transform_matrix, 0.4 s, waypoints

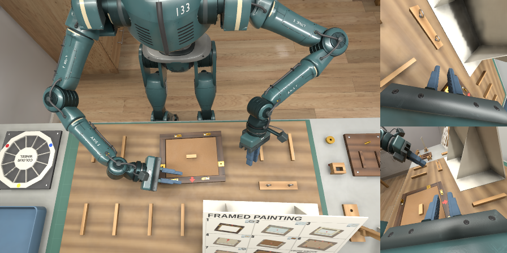R 532 25 111, 9 91 -41, 99 -10 -2, 20. L 468 289 104, 61 -1 -79, 55 -72 43, 20. Base. Camera 642 111 923, -35 -5 -94, -1 100 -5
right matrix: 0.057 0.995 0.086 0.532 0.402 -0.102 0.910 0.025 0.914 -0.018 -0.406 0.111; gripper: 0.020
left matrix: 0.575 0.547 0.608 0.468 0.694 -0.720 -0.008 0.289 0.434 0.426 -0.794 0.104; gripper: 0.020
base: 0.000 0.000 0.000

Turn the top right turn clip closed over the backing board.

right matrix: -0.067 0.996 -0.062 0.529 0.748 0.092 0.657 0.016 0.660 -0.002 -0.751 0.094
left gripper: 0.019
